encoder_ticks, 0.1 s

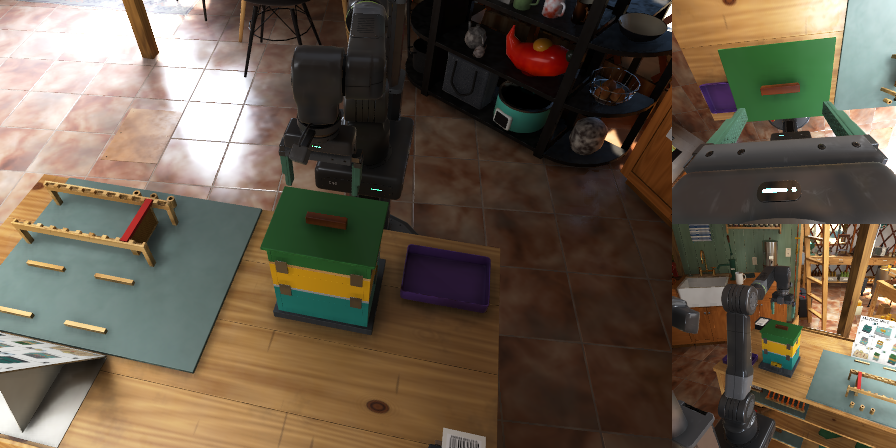R joints -8 25 58 0 98 9, 563 6 1256, 0 0 -100, -1 -100 0, 110. Torso joints 489. Base. Camera 1162 173 1893, -62 -15 -77, -22 98 -1
1954,2330,2703,2046,3161,2145,110,489,0,0,2048

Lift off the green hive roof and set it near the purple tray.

1954,2331,2731,2049,3128,2146,96,489,0,0,2048
